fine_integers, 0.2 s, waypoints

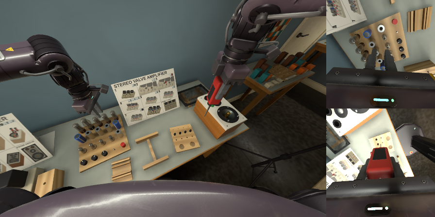R 428 -200 1230, -1 0 -100, -100 -1 1, 42. L 428 300 1091, -1 0 -100, -100 0 1, 18. Base. Head 0 52. Camera 133 -3 1507, 61 0 -79, 0 -100 0
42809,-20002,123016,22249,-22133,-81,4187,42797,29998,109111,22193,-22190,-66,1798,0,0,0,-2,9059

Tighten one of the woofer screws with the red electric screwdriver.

42733,-19933,123146,22237,-22122,-46,3199,42728,30048,109106,22194,-22189,-35,1798,799,-3898,-473,-29,9046
